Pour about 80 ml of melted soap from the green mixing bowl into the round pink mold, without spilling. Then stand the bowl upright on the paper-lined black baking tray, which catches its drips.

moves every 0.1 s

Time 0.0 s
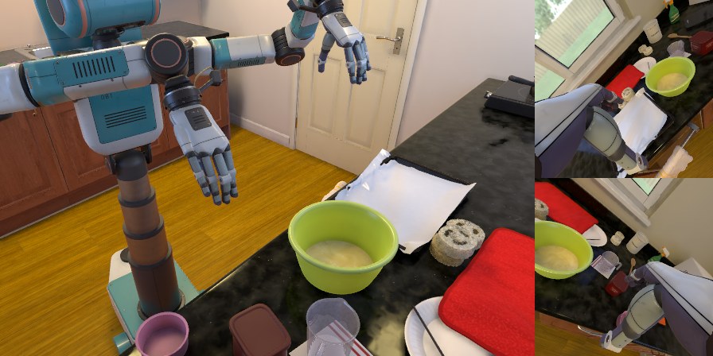C533 R477593393500600500560500420093t515490622i521603619m504605623r487605619l472601598e381555395 L544571478500600500440500580093t515510622i521397619m504395623r487394619l472398598e517576560

hold
R500500501
R500501503502500499500
R501502506505500498500
R502503509507501498500 L499499500
R503505512510501497500
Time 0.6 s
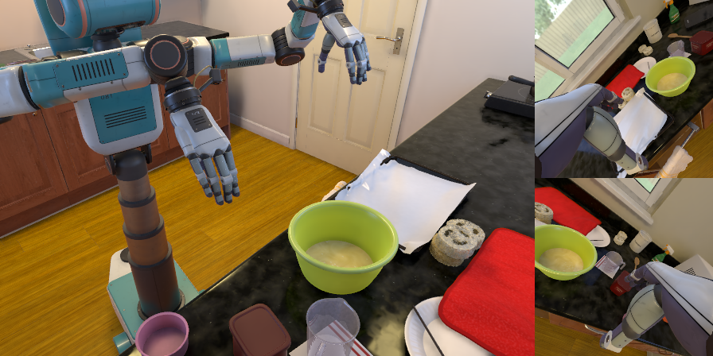C533 R478594396502600506560504420093t515490622i521603619m504605623r487605619l472601598e381557395 L544572478500600500440500580093t515510622i521397619m504395623r487394619l472398598e517576560

R505507516514501496500e499506498
R505506520517502495500
R505505524519502495500
R506504527522503494500
R507501529526504493500e496515496
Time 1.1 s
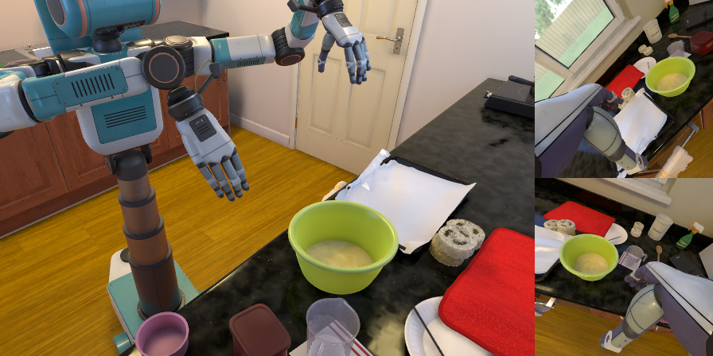C533 R482597409514591539558524422093t515490622i521603619m504605623r487605619l472601598e381563393 L544571478500600500440500580093t515510622i521397619m504395623r487394619l472398598e517576560

R506497530529505494500e495516496
R506492531532506494500e496517496
R506487530535507494500e494519496
R505481528538508495500e493524496
R504475524540509496500e495525497
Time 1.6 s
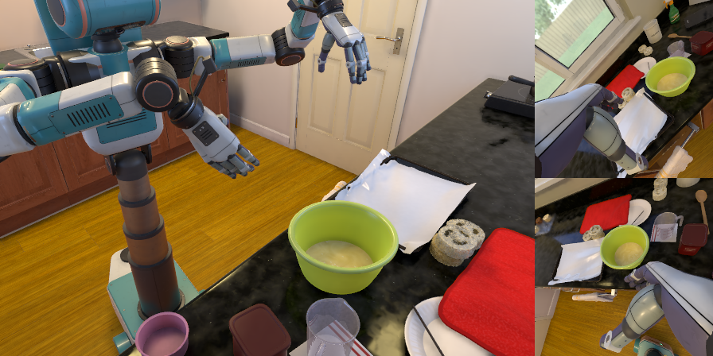C533 R486592426530555578555557439093t515490622i521603619m504605623r487605619l472602598e378573391 L545571478500600500440500580093t515510622i521397619m504395623r487394619l472398598e517576559

R504470517543510497500e492524497
R503464509546511499500e491525498
R501461500548511500500e491528499
R500459489550511501500e489529500
R498460477553510503500e488530501
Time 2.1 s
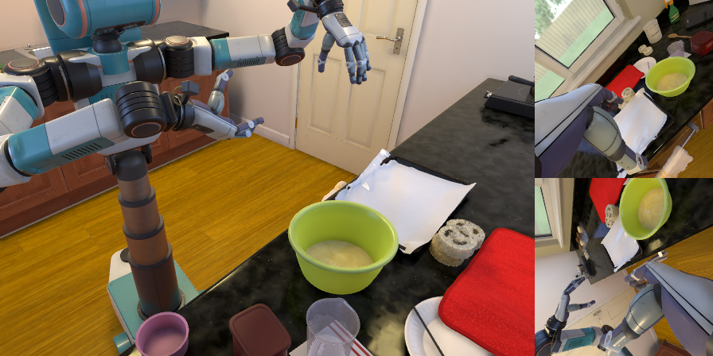C533 R489567430551468580551586501093t515490622i521603619m504605623r487605619l472602598e373587390 L544571478500600500440500580093t515510622i521397619m504395623r487394619l472398598e517576559

R496463465555510505500e488529502
R494468454556509506500e486529503
R491476444558507506500e485529504
R489486435560506506500e484529505
R486497428560505507500e483529506
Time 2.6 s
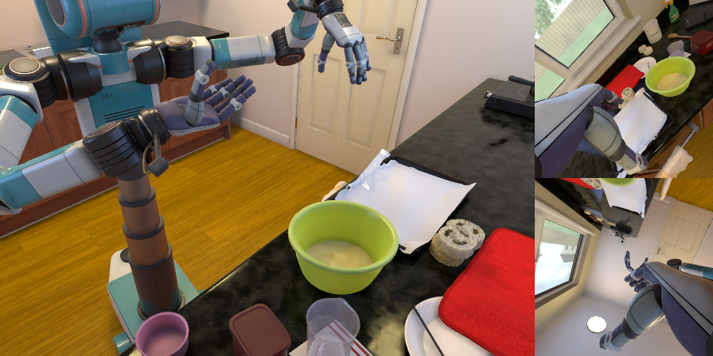C533 R486551404563423512551552568093t515490622i521603619m504605623r487605619l472602598e365603392 L544572478500600500440500580093t515510622i521397619m504395623r487394619l472398598e517576560

R482509426561503506500e482528508
R479521426562501505500
R477532429561500504500
R481536439556500503500
R493527456546500502500
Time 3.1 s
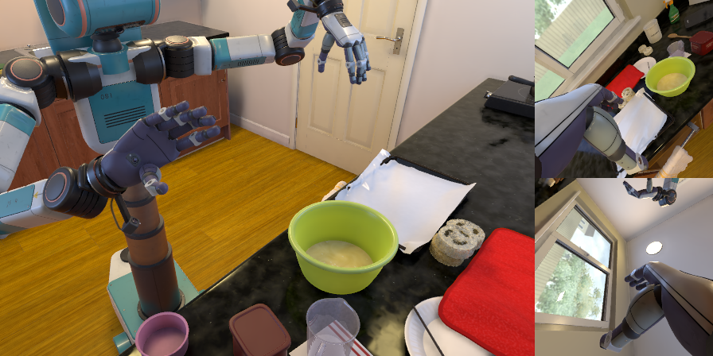C533 R473564358568472432552454572093t515490622i521603619m504605623r487605619l472602598e355616397 L544571478500600500440500580093t515510622i521397619m504395623r487394619l472398598e517576560

R509513474534501503500
R523505487525500507500e523494498
R527501497520499512500e525487495
R525501503518498519500e524480493
R516500508513498521500e517477493
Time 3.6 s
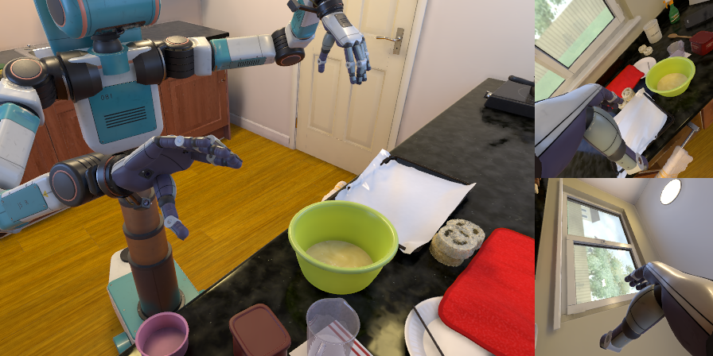C533 R482570350568514428560433544093t515490622i521603619m504605623r487605619l472602598e365612395 L544571478500600500440500580093t515510622i521397619m504395623r487394619l472398598e517576559

R509500511510498521500e513476493
R504500513508498521500e512474493
R501501516508497521500e511477495
R498502519508496521500e512477496
R505513522511494522500e519479499
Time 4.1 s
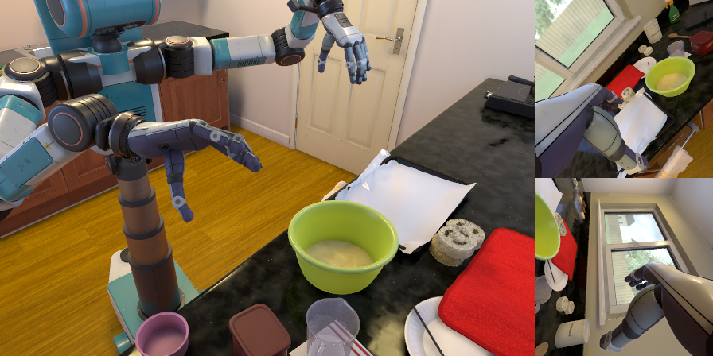C533 R485573358556557439583457536093t515490622i521603619m504605623r487605619l472602598e372599392 L544572478500600500440500580093t515510622i521397619m504395623r487394619l472398598e517576560

R519529522516491519500e527484503
R530538521519491514500
R531538522518492510500
R528534524517492508500e528500511
R524530524515493507500e525499511 L499499501
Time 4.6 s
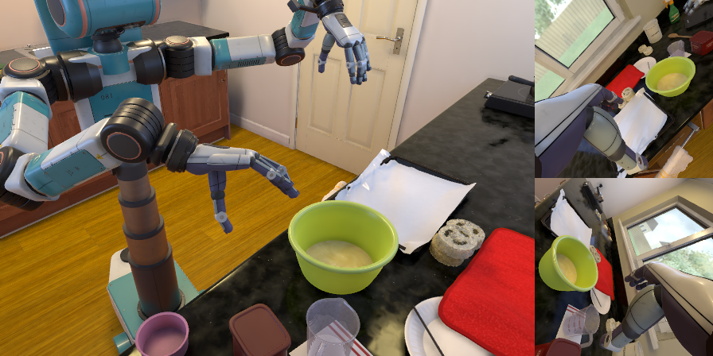C533 R498591370546583469586466538093t515490622i521603619m504605623r487605619l472602598e388595396 L545572478500600500440500580093t515510622i521397619m504395623r487394619l472398598e517576559

R521526523514493506500e523498511
R519524523513494506500e522498511
R516520522512495505500e520499511
R514517521510495504500e517498510
R511514519509496504500
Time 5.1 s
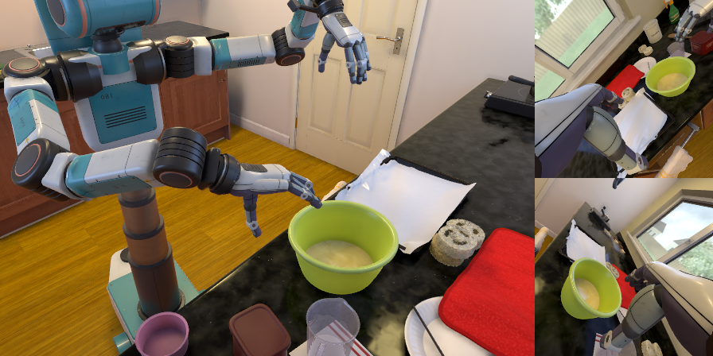C533 R509605384539592497585465539093t515490622i521603619m504605623r487605619l472602598e400594402 L545571478500600500440500580093t515510622i521397619m504395623r487394619l472398598e517576560

R509511517508497504500
R508509514507497503500
R507508512506498502500e509497506
R505506510504498501500
R503504507503499501500
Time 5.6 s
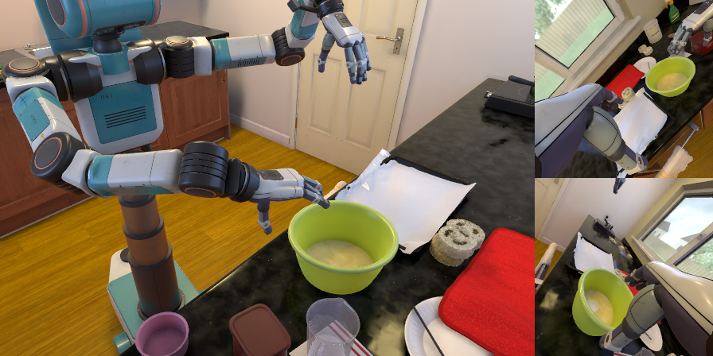C533 R514611393533593513585465540093t515490622i521603619m504605623r487605619l472602598e407593406 L545571478500600500440500580093t515510622i521397619m504395623r487394619l472398598e517576560

R502503505503499501500
R501501503
hold
hold
hold
hold
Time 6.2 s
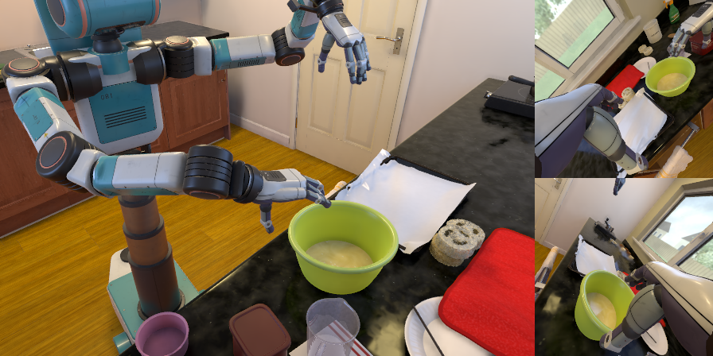C533 R515612394532593515585464539093t515490622i521603619m504605623r487605619l472602598e408593407 L545572478500600500440500580093t515510622i521397619m504395623r487394619l472398598e517576560

Rt500502500i500498501m500498500r500498500l500498501 L500500499500501500500t500498500i500502501m500502500r500502500l500502501
Rt500506500i500495502m500494500r500494500l500496502 L500500498499502500500t500494500i500505502m500506500r500506500l500504502
Rt500509500i500492502m500491500r500491500l500494503 L500502495499503500500t500491500i500508502m500509500r500509500l500506503
R499500500t500511500i500490503m500489500r500490500l500494503 L500503492498505500500t500489500i500510503m500511500r500510500l500506503
Rt500511500i500490502m500489500r500489500 L501505487497509500500t500489500i500510502m500511500r500511500
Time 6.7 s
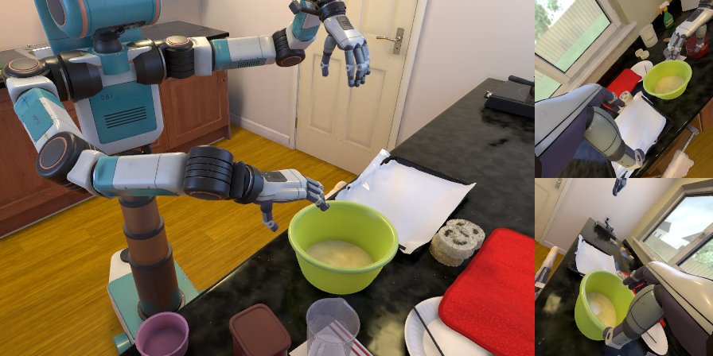C533 R515612394532593515585464540082t515499622i521596621m504596623r488596620l472596601e408593406 L545573476500600498444501583082t515501622i521404621m504404623r488404620l472404601e518577559

R499501500t500511500m500489500r500489500l501495502 L502507483496512499500t500489500m500511500r500511500l500505502
R498501501t500510500i500493501m500489500r500489500l501494502 L501510480495513499500t500489500i500507501m500511500r500511500l501506502
R499501502t500508500i500492501m500489500r500489500l500494502 L502512478495514500500t500492500i500508501m500511500r500511500l501506502
R502502501t500506500i500492500m500493500r500491500l500495502 L504514476495516500500t500494500i500508500m500506500r500510500
R502502500t500505500i500492500m500495500r500496500l500496502 L505516475494516499500t500495500i500508500m500505500r500504500l500504502
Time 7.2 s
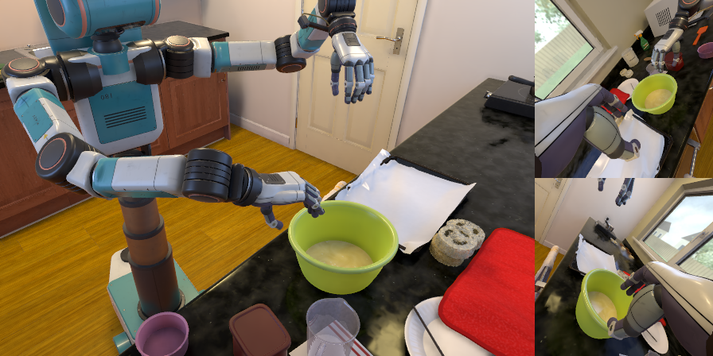C533 R515614394532593515585464539052t515514622i521581623m504579623r488579620l472587605e407594407 L546580462498599489471510595052t515486622i521419623m504420623r488422620l473412604e519581554

R500501501t500505500i500498500m500496500r500497500l500495502 L504516475494515499500t500495500i500502500m500504500r500503500l500504502
R499501502t500505500i500497500l500493502 L503516475494516499500t500496500i500503500l500506502
R499502500t500500499i500497500l500496501 L503519473494516499500t500501500i500503500l500503501
R499503498t500500499i500497500l500495501 L504521471494516500500t499500500i500503500l500504501
R499503499t500501500i500498500 L503522473495516500500t500499500i500502500l500504501
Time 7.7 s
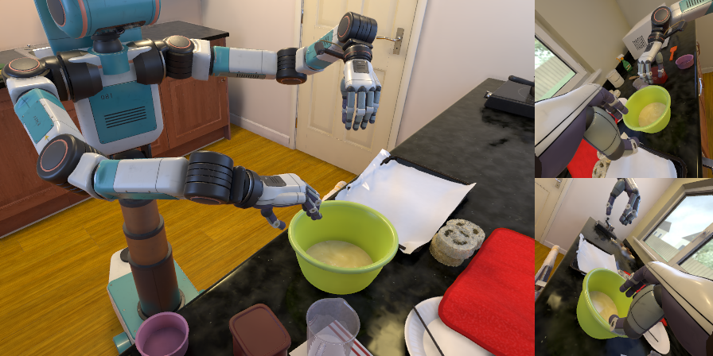C533 R515615395532593515585464540044t515517621i521577623m504576623r488577620l472579607e408594407 L548590447494598479502521598044t515483622i521423623m504424623r488423620l472419607e520588544

R499503499 L503523474495516499500i500502500m500501500
R500503500t500503500i500496500m500498500 L504524474494516499500t501491498i500506499m500503499
R500504501t500501500i500499500m500501500 L504527475494516499500t500499500i500500499m500499500
R499504501i500501500m500501500 L503529477495516499500i500499500m500499500
R499504500i500502500m500501500 L503529479495515499500
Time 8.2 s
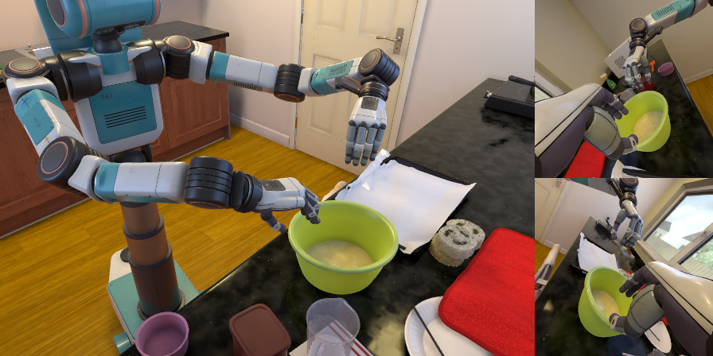C533 R514617394532593515585464540042t515520622i521576623m504576623r488577620l472578607e407596407 L549606432486595472531531590040t515480622i521425623m504424623r488423620l472422607e519595527

R500504500 L503528483495513499500
R500504501 L502528487496512499500
R500503501 L501524491497509499500
R499503500 L500518495498505499500
L500511499499502500500
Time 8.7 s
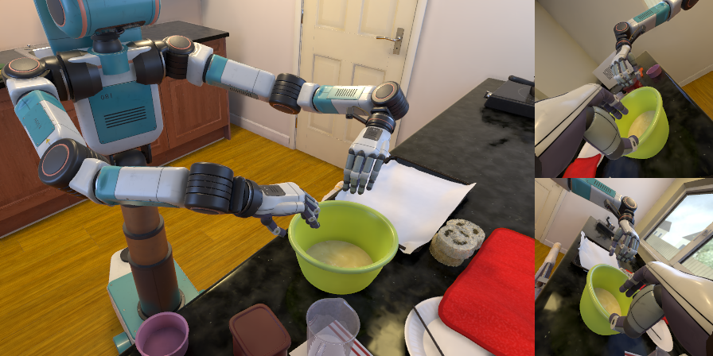C533 R514620394532593515585464539042t515519622i521576623m504576623r488577620l472578607e407597407 L550619427482593469546536581041t515481622i521424623m504424623r488423620l472422607e517599515

L500505500500501500500
L500502500
hold
hold
hold
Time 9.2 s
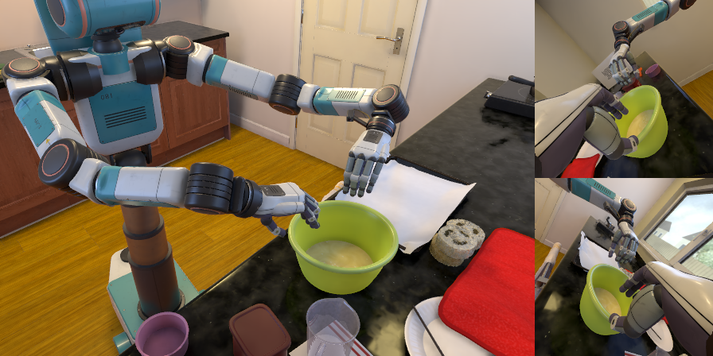C533 R514620394532593515585464539042t515519622i521576623m504576623r488577620l472578607e407597407 L550620426482593469547536581041t515481622i521424623m504424623r488423620l472422607e517599514

hold
hold
L499498501
L499498502
R499499501
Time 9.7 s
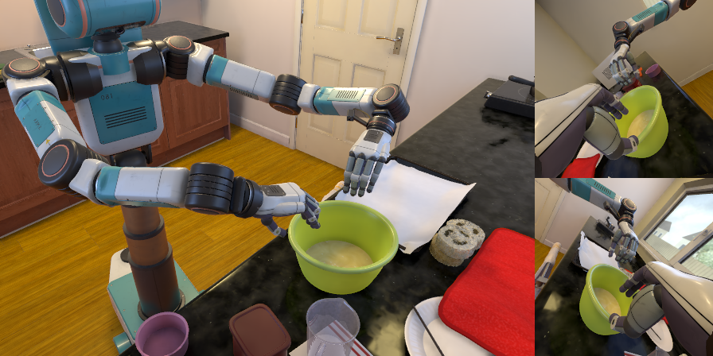C533 R515620394532593515585464539042t515519622i521576623m504576623r488577620l472578607e407597407 L550620426482593469547536581041t515481622i521424623m504424623r488423620l472422607e517599514

R499499502 L499499502
Le501498504
hold
hold
R499502498 L499502497
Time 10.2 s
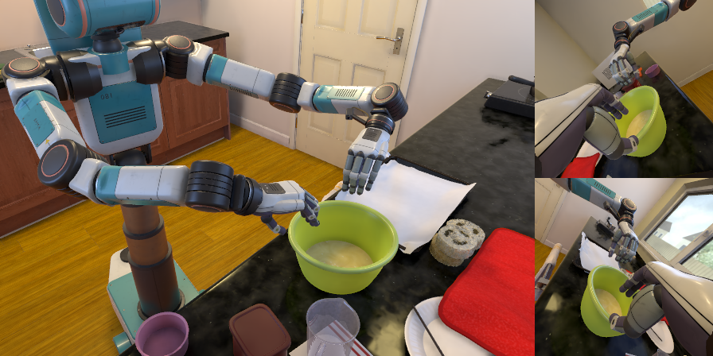C533 R514620395532593515584464540042t515519622i521576623m504576623r488577620l472578607e407597407 L550620428482593469547536581041t515481622i521424623m504424623r488423620l472422607e517599516

R499504498 L500504497
R499508499 L499508499
R499512501 L498512501
R499517503 L497517501
R502520504 L497520500
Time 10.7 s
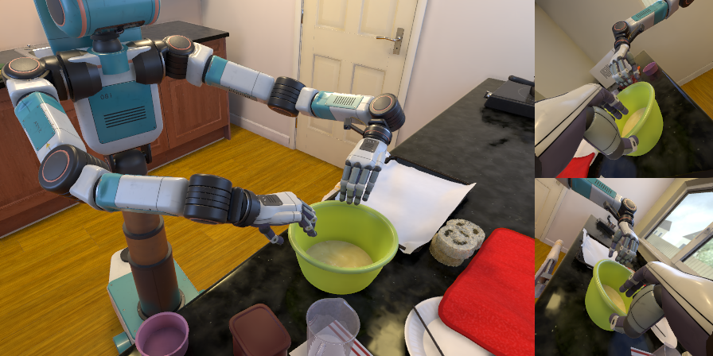C533 R514627395532593515585464539042t515519622i521576623m504576623r488577620l472578607e406601408 L548627426482593469547536581041t515481622i521424623m504424623r488423620l472422607e516601515

R505523503500500500500 L499523498
R506524504t500501500i500496500m500498500r500498500l501498500 L500524497t500498500i500502500m500502500r500502500l500502500
R505522503t500505500i500493500m500495500r500494500l501494501 L498523497t500495500i500505500m500505500r500506500l500505501
R504521502i500493500m500495500l500493501 L497521497t500495500i500505500l500505501
R503518502t500504500i500493500m500495500r500494500l500492500 L498518497t500495500i500505500m500505500r500506500l500507500
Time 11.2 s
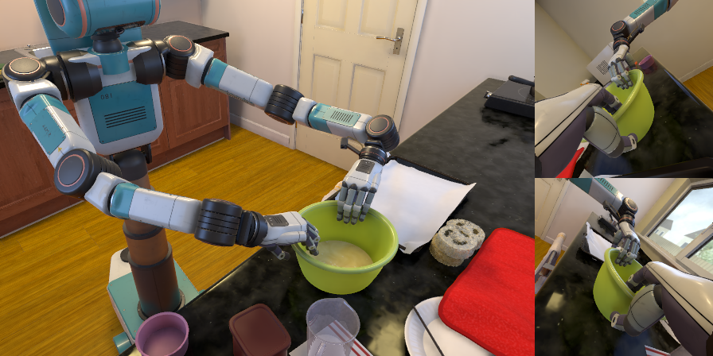C533 R517640396532593515585464539032t515523622i521569623m504572623r488571620l472572608e410605412 L548640425482593469547536581032t515476622i521429623m504429623r488429620l472427608e514607514

R502514502t500504500i500493500m500495500r500494500l500496500 L498514497t500495500i500505500m500505500r500506500
R501508501t500504500i500493499m500495500r500494500l500498500 L498508498i500505500m500505500r500506500l500504500
R499504500t500504500i500493499m500495500r500494500l500496500 L499504499t500495500i500505500m500505500r500506500l500505500
R499502500t499504500i500495499m500495500r500494500l500495500 Lt500495500i500501500m500505500r500506500l500506500
Rt499504500i500498500m500495500r500494500 Lt500495500m500505500r500506500l500505500
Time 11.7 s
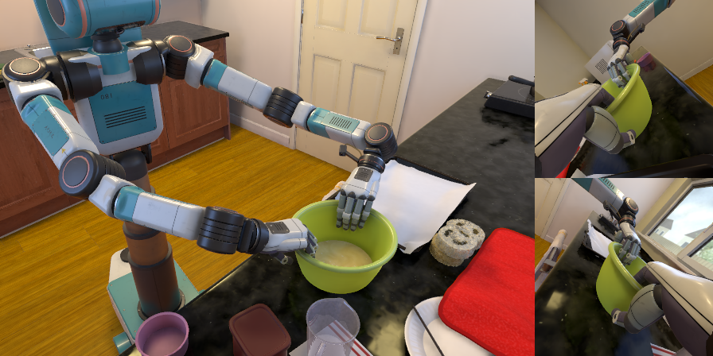C533 R517643396532593515585464539018t515529622i521560622m504564623r488562620l472565608e411606414 L548643424482593469547536581019t515469622i521434623m504436623r488438620l472435608e513608512

Rt500505500i500504501m500495500r500494500l500495500 Lt500495500i500499500m500505500r500506500l500505500
Rt500505500i500504501m500495500r500494500l500495500 Lt500495500m500505500r500506500
Rt500505500m500495500r500494500l500498500 Lt500495500m500505500r500506500l500499500
Rt500505500m500495500r500494500l500501500 Lt500495500m500505500r500506500
Rt500505500m500495500 Lt500495500m500505500
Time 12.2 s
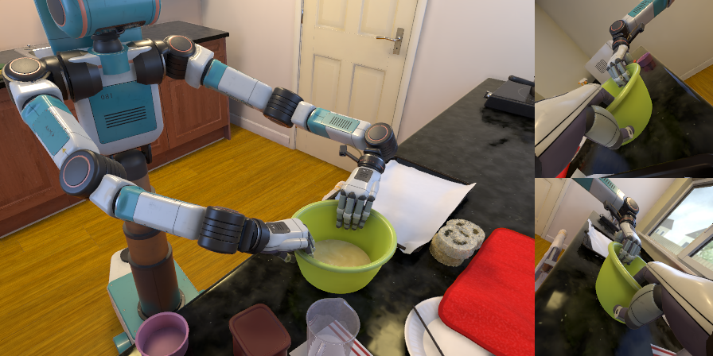C533 R518643396532593515585464539009t515536622i521563623m504556623r488553620l472562608e412606414 L548643424482593469547536581009t515462622i521433623m504444623r488447620l472436608e513608512

Rt500505500m500495500 Lt500495500m500505500
Rt500505500m500496500 Lt499495500m500504500
Rt501508497i500495499m500498499r500501499l500495500 Lt500493497i500505499m500502499r500499499
Rt503521489i499487497m500496497l500494499 Lt503479489i499514497m500506496l500501500
Rt505533480i499480494m501492495l501494499 L499499499t505468479i499521494m501510494
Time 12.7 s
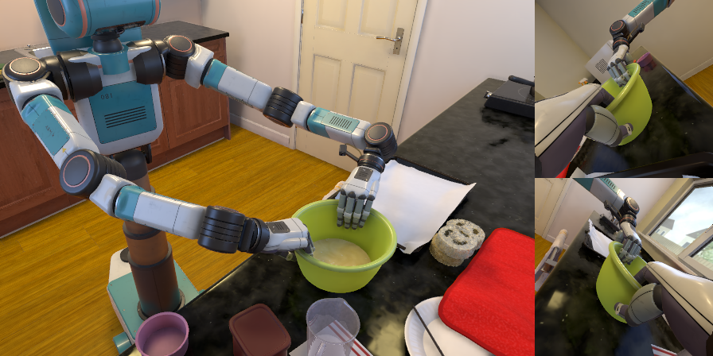C533 R517643397532594515585465540000t516540621i521557621m504552622r488553619l473560608e412606414 L548643424482594469547535581000t516457621i520440622m504446623r487446620l472436608e513608513

R499499498502501497500t505534478i499482494m501491495 L499499499498500502500t506466477m501512493r500502499l501503500
R499498499505501495500t505535478i499483493m501488494r500499500l499500500 L500499500495500504500m501513493r501505498
R498498499507500493500t505536478r500497500l498501500 L501499502493500507500l500503500
R497499498509500491500m501490495 L502500503491500509500i500513496m500511495l500505499
R498500498509501491500t506537477i503486495m503491496 L503500504491499509500i500512496m500510495r500502499l499506499
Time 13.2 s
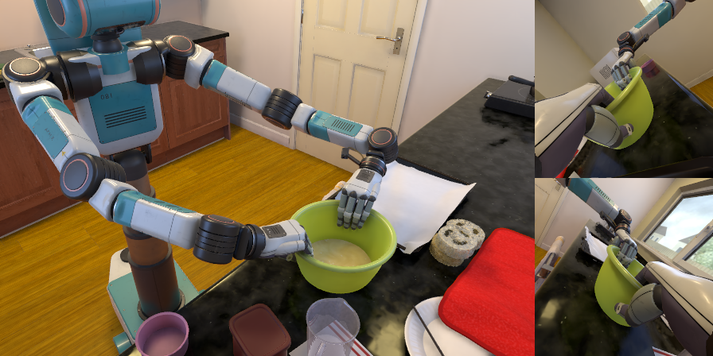C533 R517643397539590521581456538000t515539622i517554620m505550622r487551619l473563608e411608414 L547643423475589463545545577000t516460622i520442622m504449622r488449618l474436608e512608509

R498500497509502492500 L503500505492498508500t505464477m500508496r499500500l498505499
R497501497508502493500t507538476i502487496l497498500 Lr500499500l497501500
R496501497506501494500m499493496 L503501505
Ri500483494l496498500 L503501504495498506500m501507496r501502499l496501500
hold
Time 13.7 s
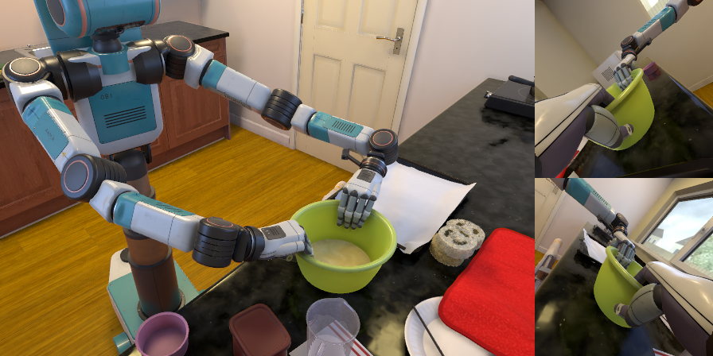C533 R518643397540589522581454537001t514538622i520558622m506549622r488550619l473564608e411608415 L547643423473588461544547577000t516460622i520441621m504449622r488449618l474434607e512609509

Ri501481493m499494497
hold
R496499497 L503499505
R496497497i495486495l496497500 L502497504
R495492497e491505494 L502492504495499505500
